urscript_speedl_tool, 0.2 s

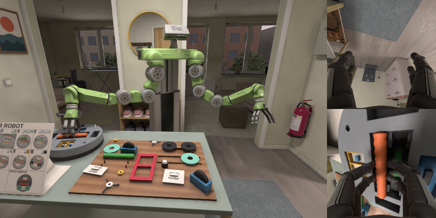R -540 429 843, 5 92 -39, -11 39 91, 22, tips 19 -19 147, 18 19 147, -18 19 146, -18 -19 146. L 732 472 1090, 9 90 -43, 98 0 20, 126, tips 18 74 147, 18 -74 147, -18 -74 147, -18 74 147. Base. Camera 506, 0 31 95, 100 1 0

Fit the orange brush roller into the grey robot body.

speedl(in_tool([0.000, 0.009, 0.027, 0.00, 0.00, 0.00]), a=5) # right
rq_move(241) # right
set_thumb([0.000, 0.000, 0.000]) # right
set_index([0.000, 0.000, 0.000]) # right
set_middle([0.000, 0.000, 0.000]) # right
set_ring([0.000, 0.000, 0.000]) # right
speedl(in_tool([0.000, 0.000, 0.000, 0.00, 0.00, 0.00]), a=5) # left
rq_move(0) # left
set_thumb([0.000, 0.000, 0.000]) # left
set_index([0.000, 0.000, 0.000]) # left
set_middle([0.000, 0.000, 0.000]) # left
set_ring([0.000, 0.000, 0.000]) # left
set_base([0.000, 0.000, 0.00])
